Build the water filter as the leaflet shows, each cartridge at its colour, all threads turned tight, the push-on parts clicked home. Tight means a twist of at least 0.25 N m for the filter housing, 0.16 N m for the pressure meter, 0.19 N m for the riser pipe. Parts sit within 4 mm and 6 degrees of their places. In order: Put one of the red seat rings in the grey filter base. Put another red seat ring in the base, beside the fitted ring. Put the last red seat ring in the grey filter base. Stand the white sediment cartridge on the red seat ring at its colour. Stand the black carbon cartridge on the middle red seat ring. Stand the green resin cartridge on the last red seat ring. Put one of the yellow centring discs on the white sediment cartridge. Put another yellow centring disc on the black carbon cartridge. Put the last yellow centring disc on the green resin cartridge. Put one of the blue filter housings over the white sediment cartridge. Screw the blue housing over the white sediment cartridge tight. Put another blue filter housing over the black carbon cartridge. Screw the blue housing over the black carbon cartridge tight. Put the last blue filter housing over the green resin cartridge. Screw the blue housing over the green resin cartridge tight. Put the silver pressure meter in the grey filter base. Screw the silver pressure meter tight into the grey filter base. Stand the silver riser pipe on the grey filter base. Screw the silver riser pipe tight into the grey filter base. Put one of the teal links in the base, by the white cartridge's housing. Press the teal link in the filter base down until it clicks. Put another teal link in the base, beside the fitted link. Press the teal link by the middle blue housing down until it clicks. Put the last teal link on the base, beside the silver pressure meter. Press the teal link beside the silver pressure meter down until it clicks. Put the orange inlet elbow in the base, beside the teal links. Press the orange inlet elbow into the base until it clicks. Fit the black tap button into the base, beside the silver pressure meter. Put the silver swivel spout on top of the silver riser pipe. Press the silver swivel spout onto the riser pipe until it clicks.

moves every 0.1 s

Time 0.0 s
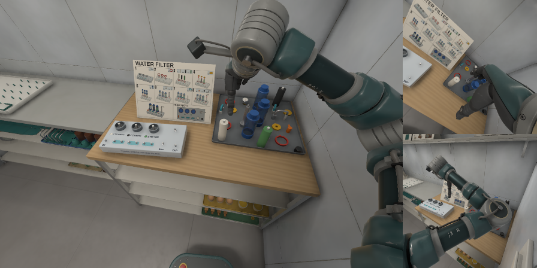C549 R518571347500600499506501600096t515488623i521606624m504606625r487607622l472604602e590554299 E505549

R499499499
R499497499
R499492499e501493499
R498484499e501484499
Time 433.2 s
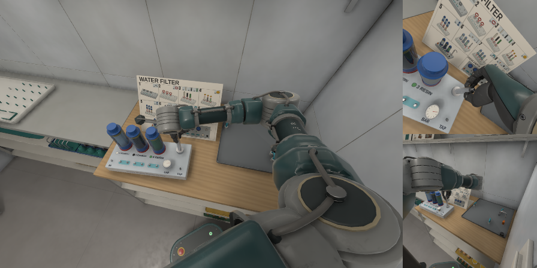C555 R471642341497599483509517598010t514533624i523558624m506560625r490543556l478542551e554584330 E473556

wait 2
Rt503510497i499497499m500496498
R499499500499500498500t500501500i500499500m500499500
Rt500499500i500501500m500501500
R500500500500496499500t500499500i500502500m500502500
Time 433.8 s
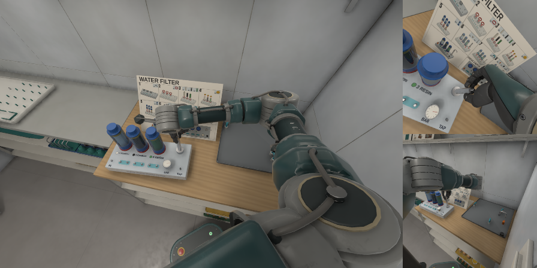C555 R471642342498598482509518598014t513531625i523558624m506560625r490543556l478542551e553584330 E473556

R500500499500478499500t501499500i500503500m500503500
R499500498500458499500t501499500i500503500m500503500
R499499498500446499500t501495499i500506500m500506500r500499502l500499501e529481498
R499499498500442500500t501495499i500506500r500498506l501498505
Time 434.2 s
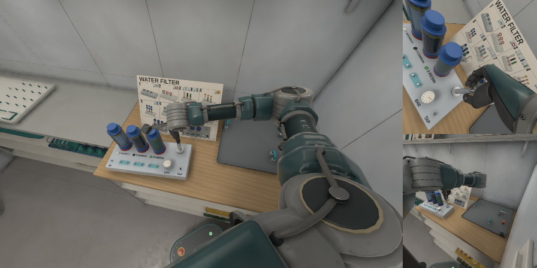C556 R471642341509598484455518587022t514528624i523563624m506565625r490542557l478541551e560580329 E473556

R499499498500443500500t501496500i500505501r500499505l500499504
R499500497500444500500t501499500r500499503l500499503e515481500
R499500497500446500500r500500502l500500502
R499499497500448500500t500501500i500501500r500500502e500481505
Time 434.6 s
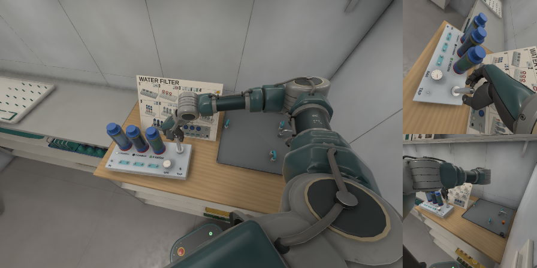C556 R471642341517598495407518532027t515525624i523567625m506568625r490541562l478540556e566573330 E473556

R500499497500450500500r500500502l501500502
R500499497500450500500r500500502
R501500496499449500500r500500502l500500502
R501500497499446500500r500500502l500500502
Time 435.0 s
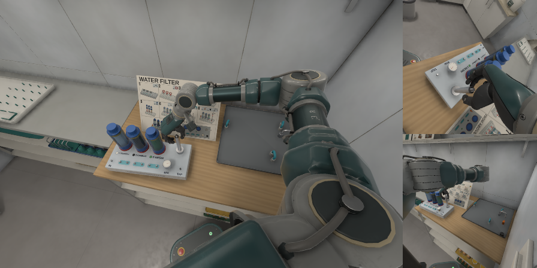C556 R471642341517598505405518473027t515526624i523568625m506568625r490541564l479540558e563569332 E473556

R501500497500443500500
R501500496500442499500r500499501
R501499496500442499500e468501508
R502500497500442499500e466499508
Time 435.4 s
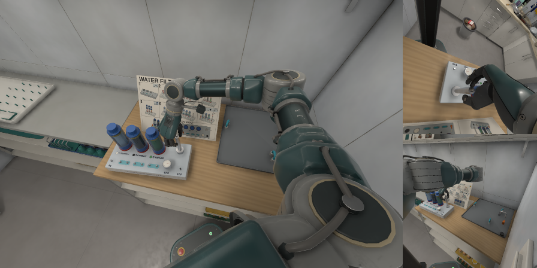C556 R472642340508598516452518414027t515526624i523568625m506568625r490540566l478540559e552571334 E473556

R502500499500442499500
R502500500500443499500
R502499500500443499500e468492505
R502499500501442499500
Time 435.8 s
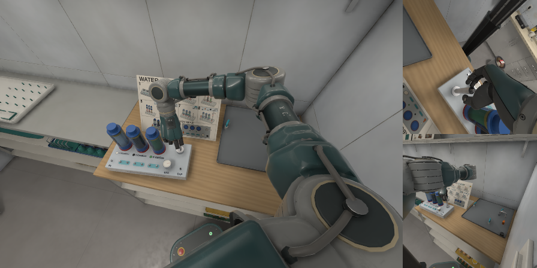C556 R472642340493599516537517409027t515526624i523568625m506568625r490540566l478540559e540570336 E473556

R501499501501442499500e474486504
R501500501501442499500
R500499502501451499500
R500499500500471499500
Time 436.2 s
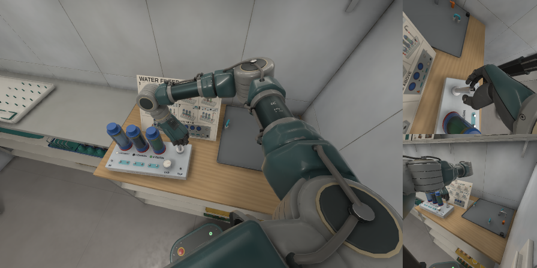C556 R473642341484598508585518451027t515526624i523568625m506568625r490540566l478540559e533565337 E473556

hold
hold
hold
Rt500504500i500496500m500496500
R500499498t500509500i500491500m500491500
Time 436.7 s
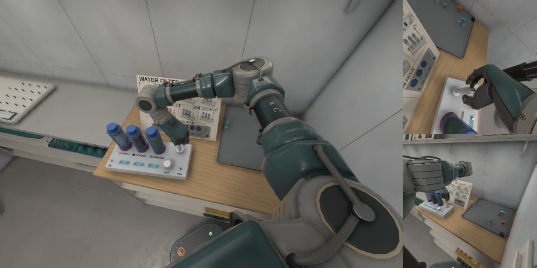C556 R472642341484599507590517459026t515527624i523567625m506567625r490540566l478540559e532565337 E473556

Rt500502500i500499500m500499500
Rt501508498i500497499m500497499r500500498l501500499
Rt500498500i500496500m500497500r500500501l501499500
R500500498500504500500i500496500r500500501
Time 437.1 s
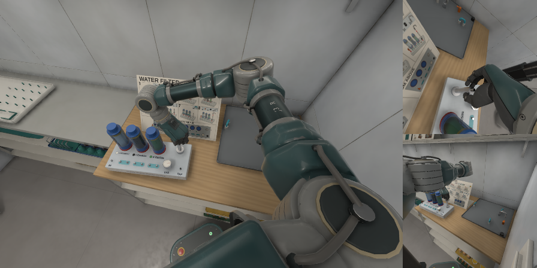C556 R473642341484598507589517459015t515531624i523562625m506561625r490540565l479539559e532565337 E473556

R500500497500521500500i500497501m500496501l500500501
R499500497501541500500t500504499i500500499m500500499e508505499
R499500497501552500500t501511498i500497499m500498498r500500497l500501498
R498500498500555501500t501515496i499495498m500495497
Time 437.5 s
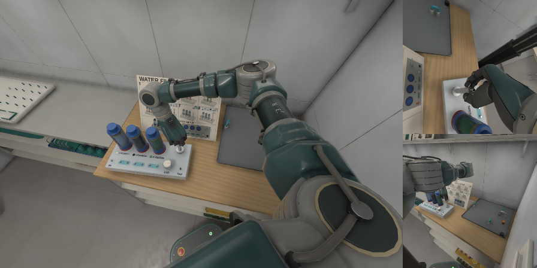C556 R473642341488598513569517430014t515530624i523559625m506560625r490540566l479539560e535567337 E473556

R498500497500555501500t502515496i499494498m500493497r500500497l501500497e524507497
R499500497500554501500t503515495i499493497m499492497r500500497l501500498
R498500497500545500500t504515495r500500497l500500498
R499500498500536501500t504517495i499493498m499491497r500500497l500500498
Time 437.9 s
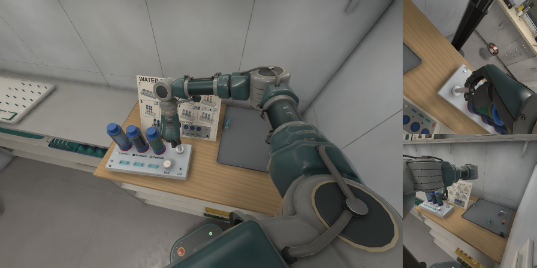C556 R472642340500598518502518402011t513533624i524557624m506559624r490540562l479540556e544570336 E473556

R498500498500530501500t505517495r500500497l500500498e517498498
R498499498500529501500
R498500499500529500500r500501497l500501498
R499500499500529500500
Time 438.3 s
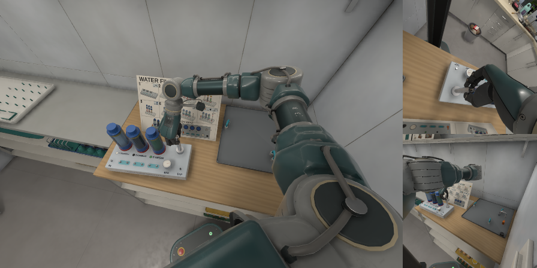C556 R472642340508599515457517412010t514533624i524557625m505558625r491540559l479540553e551569335 E473556

R499500499501529500500
R499500499501529500500r499501499l500501498
R498500499501529500500
R498500499500529501500
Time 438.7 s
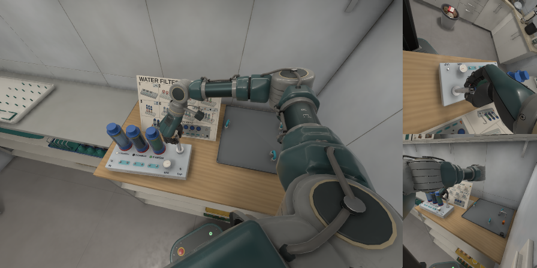C556 R472642341513598512429518432009t512533624i524557625m505559625r490541557l478541552e557569333 E473556

R498500499500529501500t508516494r500501499e513495497
R498499500500528500500
R498499500501522500500t511517495i498495498r500502499
R498499500501515500500
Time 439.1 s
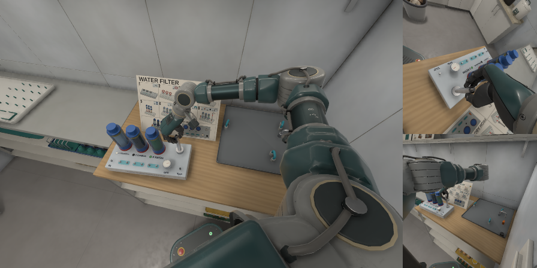C556 R471642341516598506408517464009t510534623i524556624m505559625r490542556l478542551e561568333 E473556

R498499500501511500500
R498499500500510500500
R498499500500510500500t511517494m500490496
R499499500501510500500
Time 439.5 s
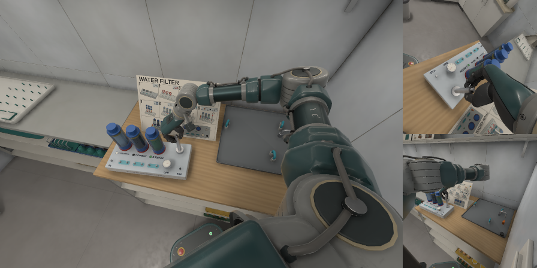C556 R471642341517599503404517480009t512533624i524556624m505558625r490543556l478542551e563567332 E473556

R499499499501510500500
R499499499501509500500i498493497m500493496
R499500499500509500500
R499499499500510500500t512518493
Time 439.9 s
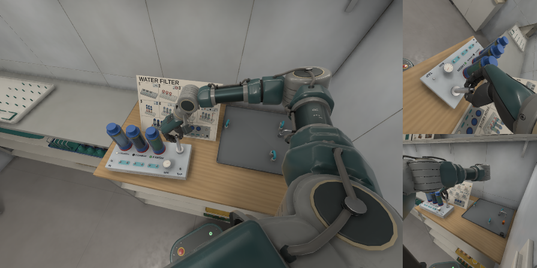C556 R471642341517599501402517493009t512533624i524556624m505558625r490543556l478542551e564567331 E473556

R499499498500497500500
hold
R499499498
hold
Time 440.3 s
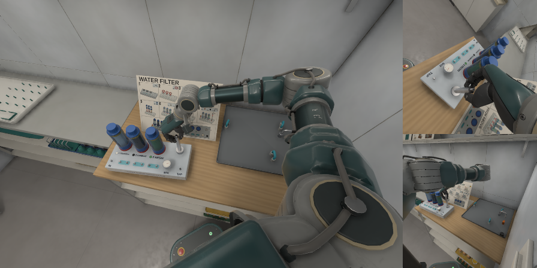C556 R471642341517599501402517490010t512533624i524557625m505558625r490543556l478542551e564568331 E473556

hold
Rt506509498i499496499m500496499
Rt500499500i500499500m500499500
Ri500501500m500501500
R499498499t501499500i500502500m500502500
R500492499t501499500i500503500m500503500
R500484499t501498500i500503500m500503500
